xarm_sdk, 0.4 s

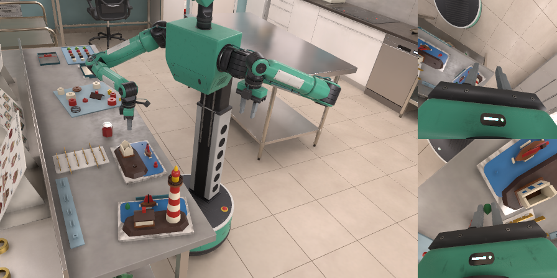R 405 -146 106, 1 1 -100, 71 71 1, 18. L 306 451 410, 0 -2 -100, 1 100 -2, 40. Base. Camera 1384 1017 1085, -68 -47 -56, -62 78 10
right.set_servo_cartesian([405.5, -146.3, 106.0, 179.4, 0.0, 135.2])
right.set_gripper_position(143)
left.set_servo_cartesian([306.2, 451.0, 410.4, -178.9, -0.2, 179.5])
left.set_gripper_position(309)
base.move(0.0, 0.0, 0.0)

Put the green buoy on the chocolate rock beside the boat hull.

right.set_servo_cartesian([389.6, -76.5, 69.8, 179.0, -0.1, 135.2])
right.set_gripper_position(0)
left.set_servo_cartesian([306.1, 451.4, 410.3, -178.9, -0.2, 179.5])
base.move(-0.1, -0.2, 0.0)
